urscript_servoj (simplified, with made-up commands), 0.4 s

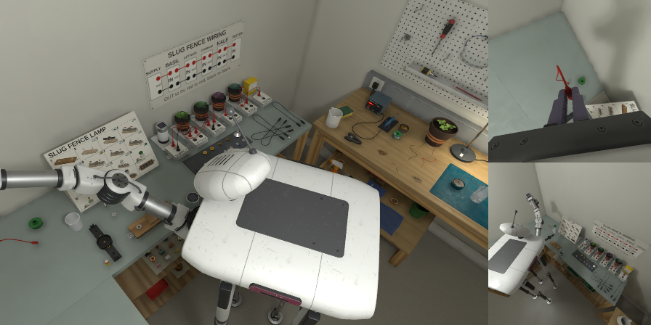R joints 0 124 -81 42 -94 103 -5, 860 237 1292, 45 -4 -89, 64 -69 35, 10. Torso joints 616. Base. Camera 43 525 2166, 12 -64 -76, -95 -29 9
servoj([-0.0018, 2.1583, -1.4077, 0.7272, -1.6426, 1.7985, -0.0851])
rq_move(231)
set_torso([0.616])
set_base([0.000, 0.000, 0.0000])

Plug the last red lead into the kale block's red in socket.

servoj([0.1065, 2.1588, -1.0726, 0.9060, -1.8682, 1.8602, 0.2157])
rq_move(254)
set_base([0.000, 0.000, -0.0002])
